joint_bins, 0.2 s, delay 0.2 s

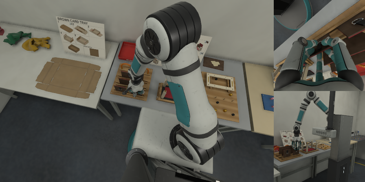R joints -46 39 124 0 17 44, 343 291 103, 0 -1 -100, 100 4 0, 29, tips 0 -22 146, 22 -7 147, 13 18 147, -14 19 147, -23 -8 146. Torso joints 874. Base. Camera -2 203 937, 38 9 -92, 24 -97 0

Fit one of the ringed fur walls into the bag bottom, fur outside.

128 128 128 128 128 128 22 128 130 128 126 129 128 126 126 128 129 126 128 130 129 128 128 128 128 128
